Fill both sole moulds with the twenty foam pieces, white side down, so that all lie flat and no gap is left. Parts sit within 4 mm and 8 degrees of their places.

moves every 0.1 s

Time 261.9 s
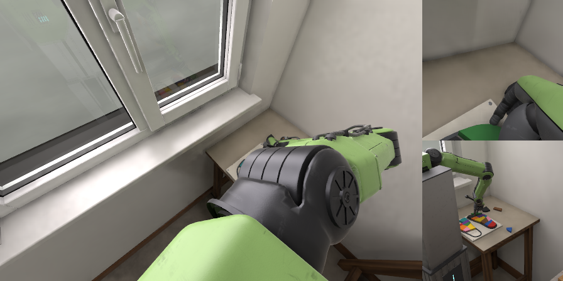C557 R566694359473596499535511593021t515521624i515571625m507543570r490541562e591586298 E451556

hold
R500500500500499500500
hold
hold
hold
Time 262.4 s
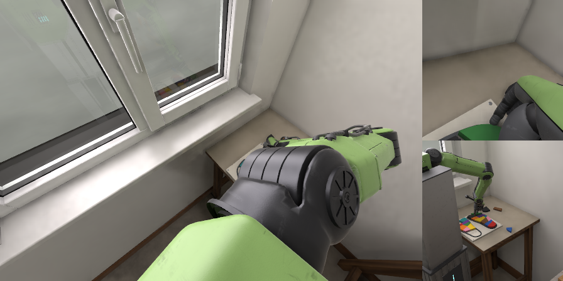C557 R566694360473596499534511593021t515521624i515571625m507543570r490541562e591586298 E451556

R500502500
R500503500
R499503500e500503500
hold
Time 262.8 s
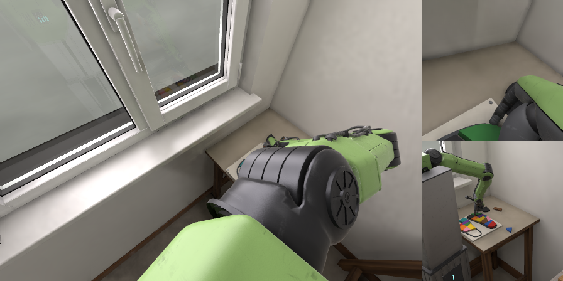C557 R566694360473596499534511593021t515521624i515571625m507543570r490541562e591586298 E451556

hold
hold
Ri500499500
Rt500501500
Rt500499500i500501500
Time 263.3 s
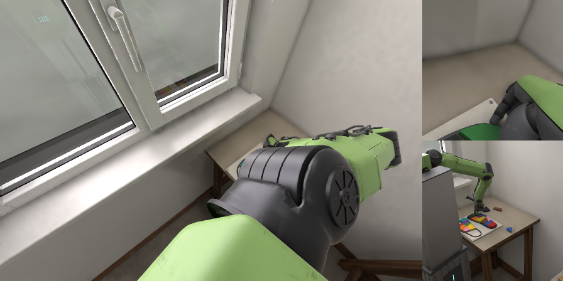C557 R566694360473596499534511593021t515521624i515571625m507543570r490541562e591586298 E451556

Rt500497500i500502500
Rt500496500i500504500
Rt500496500
Rt500496500
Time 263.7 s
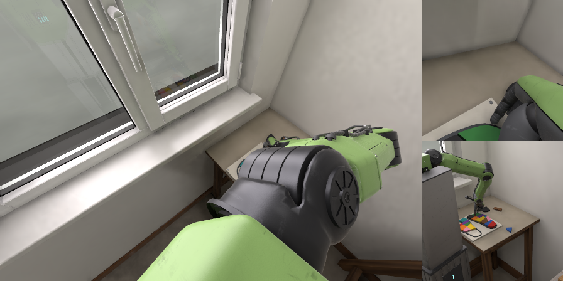C557 R566694360473596499534511593026t516519624i515575625m507543570r490541562e591586298 E451556

hold
Rt500497501
hold
Rt500497501
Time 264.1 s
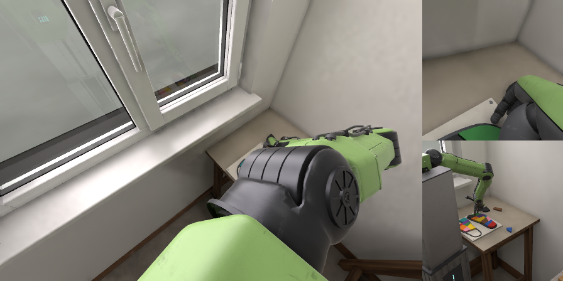C557 R566694360473596499534511593029t515516624i515575625m507543570r490541562e591586298 E451556

hold
Rt500500499i500501500
R500500501
R500496501
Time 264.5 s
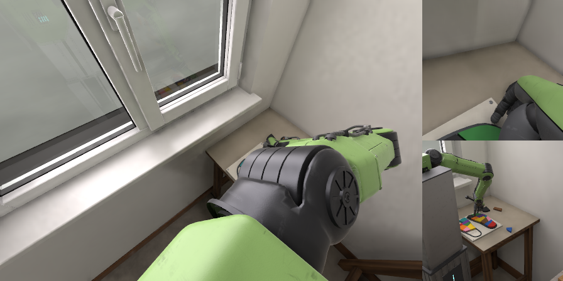C557 R566694360473596499534511593029t516515624i515576625m507543570r490541562e591586298 E451556

R500490501499500499500t500501500
R503485504498494498500i500501500m500500502r500500502
R507482511497485497500t500499501i500503500m500500503r500499503
R514483518498478496500t499497501i500505500
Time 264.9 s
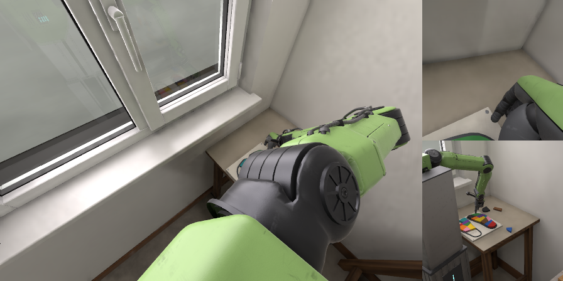C557 R569687363477597492520513597031t515515624i515578625m507543573r490540565e591577305 E451556

R521484522499473495500t499498500i500502500m500500502
R526483523501471496500t500494500i500506500r500500501
R528480521503470496500t500499500i500501500
R528478518505471496500t500492500i500508500
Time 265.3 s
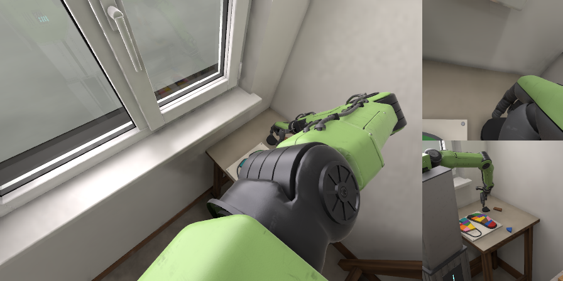C557 R581679372489598486477511597037t515511624i515583625m507543574r490540566e588573311 E451556

R527476516507471496500t500499500i500501500
R526474513508471496500t500492500i500508500
R527472510509472495500t500499500i500501500
R526471507510472495500t500491500i500509500
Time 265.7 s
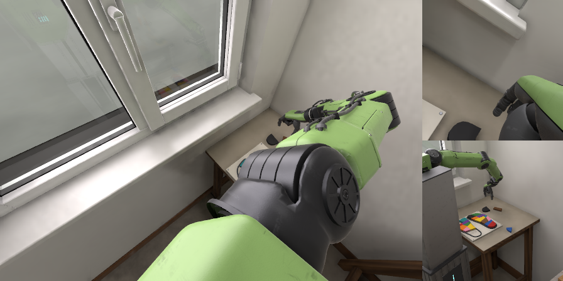C557 R594667378500600497438503579046t515505624i515589625m507543574r490540566e587573313 E451556

R525470505511472494500t500492500i500507500
R524469504512473494500
R523468502513474494500t500498500
R520472501512477494500
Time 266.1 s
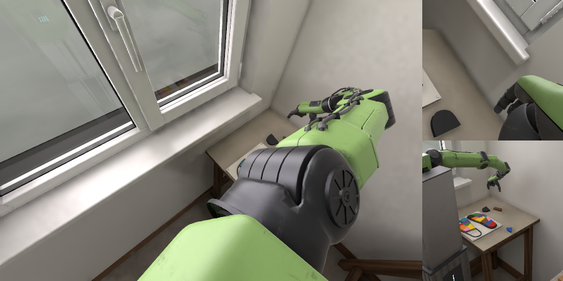C557 R605654381507598517412498548057t515497624i515596625m507543574r490540566e586573314 E451556

R516477500510481494500
R509485499507488496500
R503494499
hold
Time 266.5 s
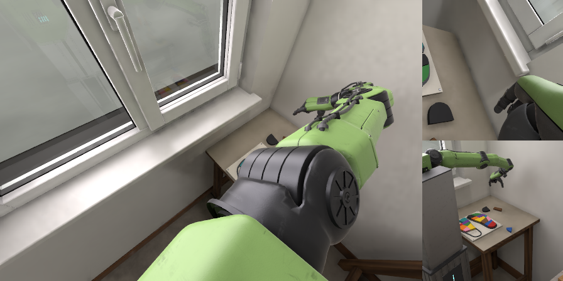C557 R608648381508596526406498534057t515497624i515596625m507543574r490540566e585573315 E451556

hold
hold
R499504500e500503500
R499510500e500509500
R500516500e500516500
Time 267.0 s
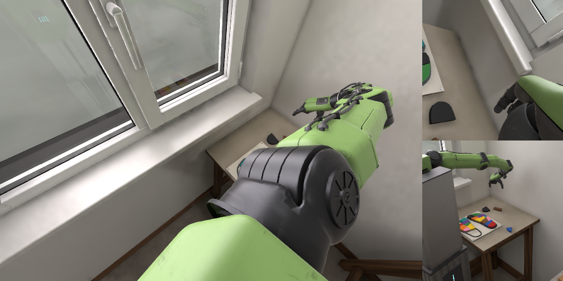C557 R608649381508596526406498535057t515497624i515596625m507543574r490540566e585572315 E451555

R501520500e500520500
R501524500e500522499
R500526500e500522499
R500524500e500522499
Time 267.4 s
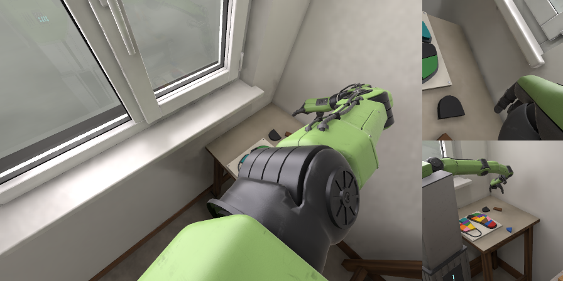C557 R608650381509596526406499535057t515497624i515596625m507543574r490540566e585572314 E451556

R500521501e500521500
R500522501e500521500
R500522501e500522500
R500523500e500522500
